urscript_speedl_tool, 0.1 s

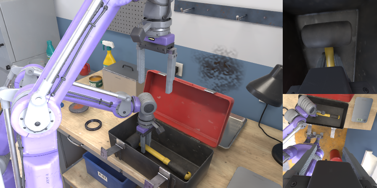R 37 292 548, 0 100 0, 79 0 -62, 80. L 22 732 759, 0 100 0, 67 0 75, 23. Camera 767, 0 51 86, 100 0 0

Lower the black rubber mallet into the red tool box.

speedl(in_tool([0.000, 0.000, 0.000, 0.00, 0.00, 0.00]), a=5) # right
rq_move(0) # right
speedl(in_tool([0.000, 0.000, 0.029, 0.00, 0.00, 0.00]), a=5) # left
rq_move(255) # left
